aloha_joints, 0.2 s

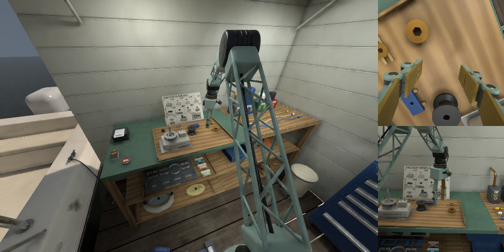R joints 19 48 77 1 55 -73, 903 -294 124, -1 1 -100, -81 58 1, 78. Torso joints 153. Base. Camera 64 181 722, 79 -27 -55, -33 -94 0
[0.328, 0.843, 1.348, 0.010, 0.960, -1.281, 0.44, 0.153, 0.000, 0.000, 0.000]

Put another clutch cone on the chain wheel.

[0.369, 0.886, 1.306, 0.000, 0.946, -1.315, 0.44, 0.153, 0.000, 0.000, 0.000]
